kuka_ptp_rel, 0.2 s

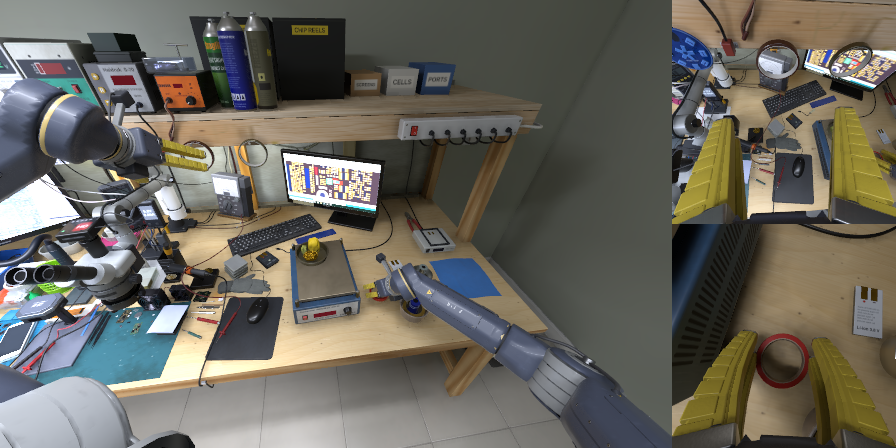R joints 54 13 -77 79 -160 64 13, 686 74 30, 46 37 -81, 63 -78 0, 67. L joints 142 94 -111 133 -149 105 -147, 469 561 515, 74 29 -61, 46 -88 15, 110. Camera 102 29 740, 76 27 -59, 34 -94 0

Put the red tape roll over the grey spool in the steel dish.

R: PTP_REL {A1 2.24, A2 1.52, A3 0.87, A4 0.12, A5 2.84, A6 1.02, A7 -1.81}
R: GRIP(58.7)
L: PTP_REL {A1 -0.02, A2 -0.05, A3 -0.02, A4 -0.01, A5 -0.01, A6 -0.01, A7 0.05}
